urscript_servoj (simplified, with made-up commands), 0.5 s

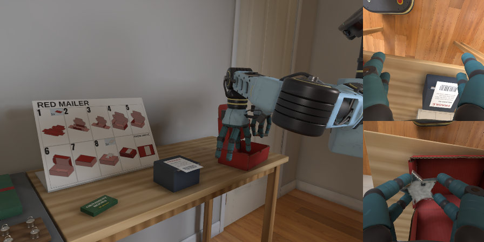R joints 97 36 -90 111 97 -92 -13, 411 -90 124, 0 -1 -100, 2 100 -1, 36, tips 19 -25 130, 19 28 131, -19 25 131, -19 -27 131. L joints 118 86 -106 132 100 -98 -44, 342 309 141, -1 0 -100, 0 100 0, 112, tips 18 66 131, 19 -66 131, -19 -66 131, -19 66 131. Torso joints 575. Base. Camera 11 989 361, 62 -77 -18, -78 -63 4
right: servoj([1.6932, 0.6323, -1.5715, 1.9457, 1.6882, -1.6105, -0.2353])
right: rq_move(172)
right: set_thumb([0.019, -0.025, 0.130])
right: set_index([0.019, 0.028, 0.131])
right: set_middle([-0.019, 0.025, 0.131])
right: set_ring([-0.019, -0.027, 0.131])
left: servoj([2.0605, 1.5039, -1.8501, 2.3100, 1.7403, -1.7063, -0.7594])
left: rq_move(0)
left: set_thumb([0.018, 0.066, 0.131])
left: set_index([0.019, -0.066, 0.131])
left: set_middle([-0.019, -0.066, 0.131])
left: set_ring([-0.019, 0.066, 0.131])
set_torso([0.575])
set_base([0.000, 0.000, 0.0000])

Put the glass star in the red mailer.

right: servoj([1.5397, 0.4415, -1.6766, 1.7457, 1.5214, -1.4570, -0.2430])
right: rq_move(205)
right: set_thumb([0.019, -0.013, 0.128])
right: set_index([0.019, 0.006, 0.124])
right: set_middle([-0.019, 0.006, 0.125])
right: set_ring([-0.019, -0.007, 0.125])
left: servoj([2.0581, 1.5065, -1.8524, 2.3125, 1.7372, -1.7020, -0.7598])
left: set_thumb([0.018, 0.065, 0.131])
set_torso([0.576])
set_base([0.000, 0.000, 0.0007])
